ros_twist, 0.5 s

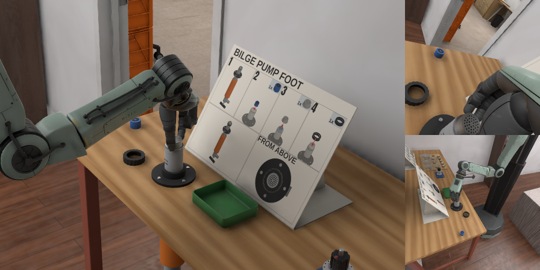R 558 -226 107, 4 0 -100, 98 17 4, 30, tips 20 31 149, 31 80 150, 8 80 150, -13 48 79. Base. Camera -750 -735 918, 82 28 -50, 33 -94 3

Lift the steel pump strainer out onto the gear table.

twist: {linear: {x: 0.035, y: 0.029, z: 0.068}, angular: {x: 0.00, y: 0.00, z: 0.00}}
gripper: {position: 0.014}
thumb: {thumb_x: 0.002, thumb_y: 0.014, thumb_z: -0.003}
index: {index_x: -0.002, index_y: -0.008, index_z: -0.002}
middle: {middle_x: 0.000, middle_y: -0.009, middle_z: -0.004}
ring: {ring_x: 0.000, ring_y: -0.002, ring_z: -0.009}
cmd_vel: {linear: {x: 0.000, y: 0.000}, angular: {z: 0.000}}
